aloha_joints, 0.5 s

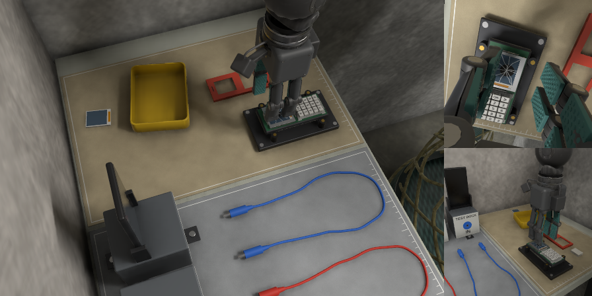R joints 122 -11 16 106 -26 -17 24, 665 -6 67, 1 1 -100, 31 -95 0, 45. Torso joints 715. Base. Camera 747 419 656, 1 -49 -87, -100 0 -1
[2.137, -0.185, 0.274, 1.848, -0.457, -0.301, 0.422, 0.40, 0.715, 0.000, 0.000, 0.000]

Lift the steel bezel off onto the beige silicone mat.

[2.108, -0.220, 0.274, 1.839, -0.446, -0.281, 0.439, 0.40, 0.715, 0.000, 0.000, 0.000]
